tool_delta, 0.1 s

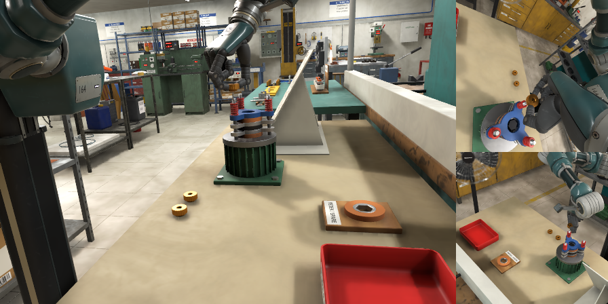R 4 71 685, 0 100 0, -75 0 -66, 11, tips 17 28 106, 17 65 108, 7 45 62, -10 43 56, -22 42 51. Base. Camera 264, -2 28 96, 100 7 0

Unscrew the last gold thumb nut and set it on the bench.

R500500500500500500489t500504498i501494497m500500500r500500500l500500500 B500500500
